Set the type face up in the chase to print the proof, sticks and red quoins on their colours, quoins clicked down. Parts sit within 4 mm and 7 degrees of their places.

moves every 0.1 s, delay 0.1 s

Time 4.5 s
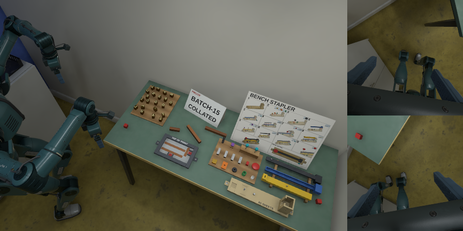C554 R419737393501600501540500408110e386693326 L355731483500600500541500409110e297689530

hold
B501499500
B502497501
B504493502
B507489502
B509486503
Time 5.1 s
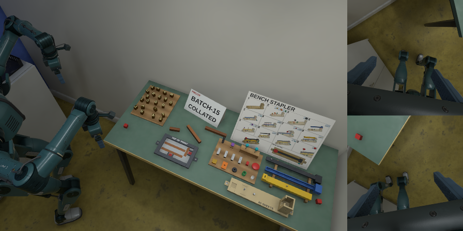C554 R421736393501600501541500409110e389693325 L356731482500600500541500409110e299689528

B511483504
B513479505
B516476505
B518473506
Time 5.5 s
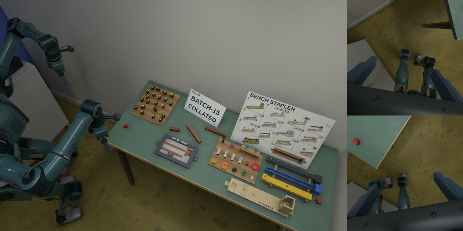C554 R427736390501600501541500409110e395693322 L362731478500600500542500409110e304689525

B519471506
B520469507
B521467507
B523464508
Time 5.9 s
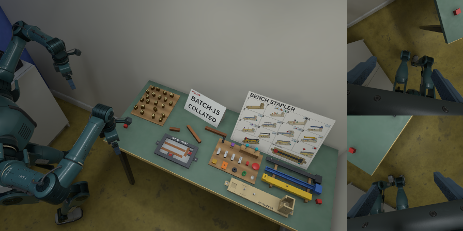C554 R442736384501600501543500410110e413693315 L374731471500600500544500410110e316689515

B524463508
B525462509
B526461509
B526460509
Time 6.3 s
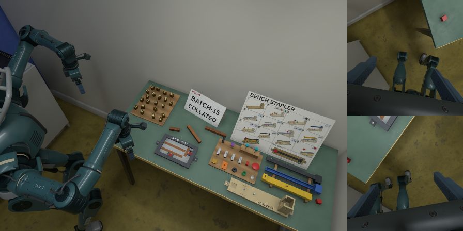C554 R458736377501600501545500411110e431693308 L388731463500600500546500411110e330689506

B526459509
B526459509
B526460509
B526460509
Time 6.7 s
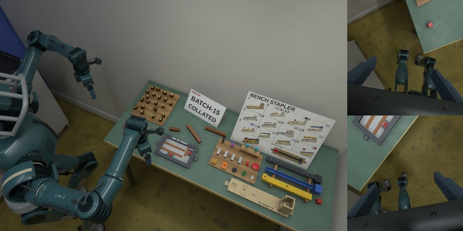C554 R475737371501600501548500412110e450693300 L403731454500600500548500412110e344689496

B526461509
B525462509
B523464508
B522465507
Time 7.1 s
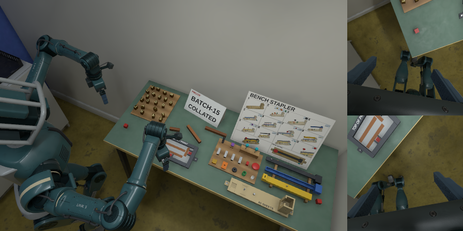C554 R490737366501600501550500413110e465693296 L417731448499600500550500414110e354689489

B521468507
B520470507
B518472506
B516475505
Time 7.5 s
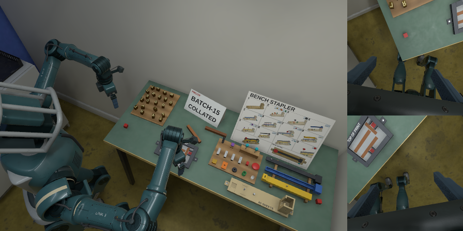C554 R506737361501600501552500414110e484693289 L431732441499600500552500415110e369689480

B514478505
B512481505
B510484504
B508488503
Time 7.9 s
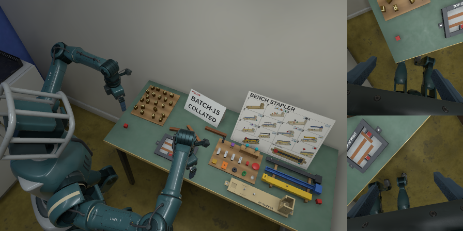C554 R516737358501600501553500415110e494693286 L439732437499600500553500416110e376689475

B506492502
B504495501
hold
B503496501
